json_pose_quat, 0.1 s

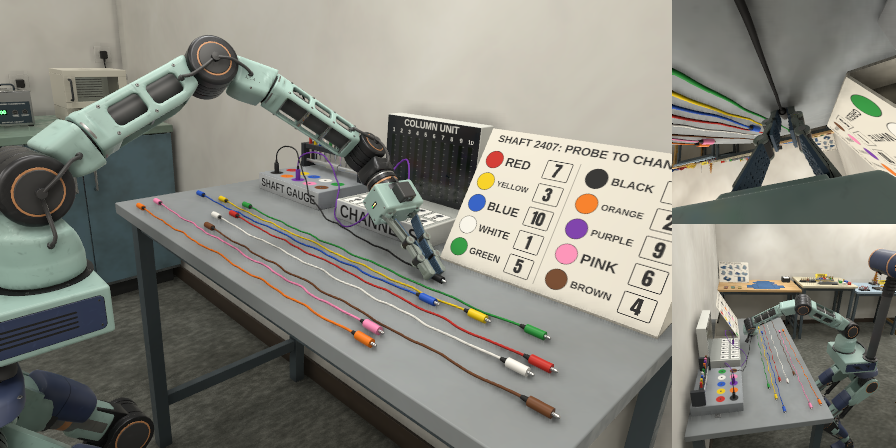R 606 -321 22, -10 -77 -63, 99 -12 -1, 14. Base. Camera -111 -848 402, 63 70 -33, 75 -66 3
{"arm": {"position": [0.606, -0.321, 0.022], "rotation": [0.284, 0.674, 0.600, -0.324], "gripper": 0.014}, "base": [0.000, 0.000, 0.000]}

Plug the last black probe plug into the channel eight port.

{"arm": {"position": [0.606, -0.321, 0.019], "rotation": [0.282, 0.674, 0.602, -0.322], "gripper": 0.000}}
